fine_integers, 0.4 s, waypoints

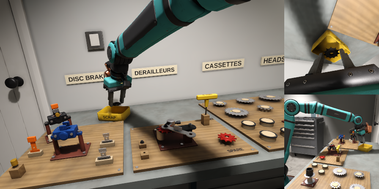R 827 152 908, 33 12 -94, -34 94 0, 47. Camera 175 264 1108, 91 -33 -26, -36 -93 -8
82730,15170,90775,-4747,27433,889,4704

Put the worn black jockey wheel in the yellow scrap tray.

83046,15343,90465,-4889,27321,887,3930
